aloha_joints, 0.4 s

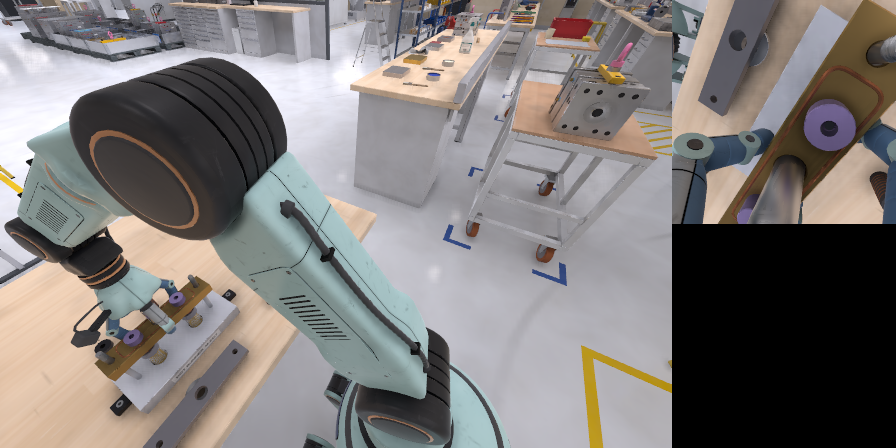R joints -7 17 98 3 69 12, 409 67 962, -25 3 -97, 96 -11 -25, 65, tips 0 -17 141, 39 34 144, -39 34 145. Torso joints 216. Base. Head -66 45. Camera 9 136 1467, 29 -65 -70, -92 -40 0
[-0.122, 0.304, 1.706, 0.045, 1.201, 0.214, 0.45, 0.000, -0.017, 0.141, 0.039, 0.034, 0.144, -0.039, 0.034, 0.145, 0.216, 0.000, 0.000, 0.000, -1.156, 0.777]

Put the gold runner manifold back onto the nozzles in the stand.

[-0.121, 0.309, 1.707, 0.044, 1.190, 0.213, 0.35, 0.000, 0.014, 0.116, 0.037, 0.011, 0.143, -0.036, 0.011, 0.143, 0.216, 0.000, 0.000, 0.000, -1.156, 0.777]
